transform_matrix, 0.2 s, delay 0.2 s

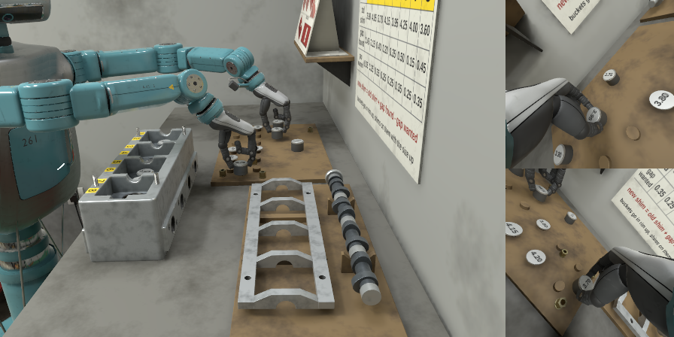R 683 40 49, 1 1 -100, 91 41 1, 17, tips 15 25 124, 16 69 125, 7 44 67. L 713 321 50, 2 0 -100, -100 -8 -2, 17, tips 15 -25 124, 16 -69 125, 7 -44 66. Base. Camera 981 -894 430, -26 89 -38, 97 26 -4
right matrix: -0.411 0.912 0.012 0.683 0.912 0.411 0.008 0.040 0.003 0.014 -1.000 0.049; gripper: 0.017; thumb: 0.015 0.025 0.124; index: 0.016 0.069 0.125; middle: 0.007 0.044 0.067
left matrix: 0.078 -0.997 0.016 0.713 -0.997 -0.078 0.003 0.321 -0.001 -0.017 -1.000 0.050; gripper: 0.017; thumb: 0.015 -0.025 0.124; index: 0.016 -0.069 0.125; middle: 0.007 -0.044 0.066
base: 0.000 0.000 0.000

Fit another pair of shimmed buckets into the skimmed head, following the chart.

right matrix: -0.411 0.912 0.013 0.681 0.912 0.411 0.008 0.034 0.002 0.015 -1.000 0.129; gripper: 0.002; thumb: 0.016 0.037 0.122; index: 0.017 0.056 0.122; middle: 0.007 0.044 0.064
left matrix: 0.078 -0.997 0.017 0.673 -0.997 -0.078 0.003 0.311 -0.002 -0.017 -1.000 0.124; gripper: 0.002; thumb: 0.016 -0.035 0.121; index: 0.016 -0.058 0.122; middle: 0.007 -0.044 0.064
